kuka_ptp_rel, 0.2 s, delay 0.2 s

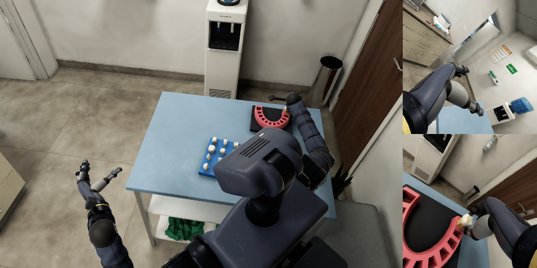R joints 8 52 19 72 15 -61 34, 458 -760 940, 3 -22 -98, 54 -82 20, 14, tips 15 27 124, 15 68 125, 6 45 63, -10 43 56, -22 41 51. L joints 11 18 15 139 40 -66 87, 510 217 1229, 58 -81 -5, -81 -58 5, 96, tips 15 12 123, 21 -106 124, 4 -106 125, -13 -107 122, -28 -104 102. Torso joints 766. Base. Camera -101 321 1997, 50 -43 -75, -64 -77 1

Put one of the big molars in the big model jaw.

R: PTP_REL {A1 -0.03, A2 -0.36, A3 -0.15, A4 -0.45, A5 -0.35, A6 0.67, A7 0.18}
R: GRIP(0.0)
L: PTP_REL {A1 -0.12, A2 0.05, A3 0.18, A4 0.12, A5 0.17, A6 0.01, A7 -0.01}
